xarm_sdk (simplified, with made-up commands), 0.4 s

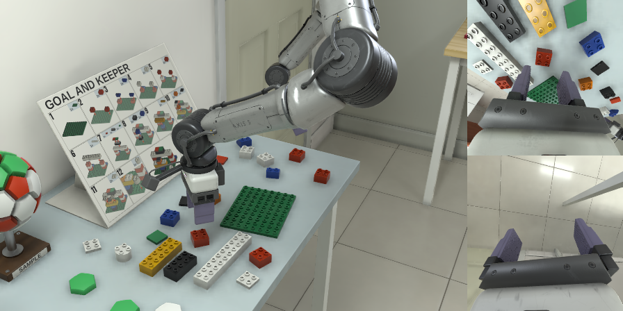R -100 -195 691, -37 36 -85, 37 90 22, 94. L 290 375 830, 0 0 -100, 12 -99 0, 48. Base. Camera 393 1302 1492, -16 -85 -50, -98 19 -1
right.set_servo_cartesian([-100.1, -194.7, 691.2, 165.7, -28.2, 164.3])
right.set_gripper_position(850)
left.set_servo_cartesian([289.9, 375.4, 829.5, 179.9, -0.2, 6.6])
left.set_gripper_position(438)
base.move(0.0, 0.0, 0.0)

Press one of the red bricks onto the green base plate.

right.set_servo_cartesian([-100.4, -194.4, 684.4, 165.8, -28.2, 164.3])
left.set_servo_cartesian([289.7, 375.6, 823.0, 179.9, -0.2, 6.5])
base.move(-0.1, -0.1, 0.0)
